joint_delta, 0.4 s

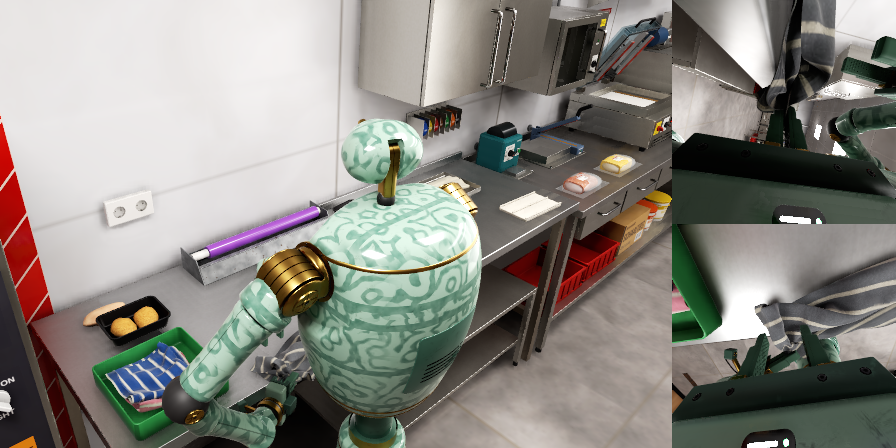R joints 33 -6 -64 90 77 -131 -66, 309 89 102, 0 7 -100, 7 -100 -7, 45. L joints 21 45 -102 87 33 56 55, 217 88 18, 45 -89 -8, 3 -8 100, 4. Torso joints 569. Base. Camera -669 768 1105, 64 -59 -48, -67 -75 3

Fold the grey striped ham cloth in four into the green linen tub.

R522473493443503488489500 L500500500500500500500502
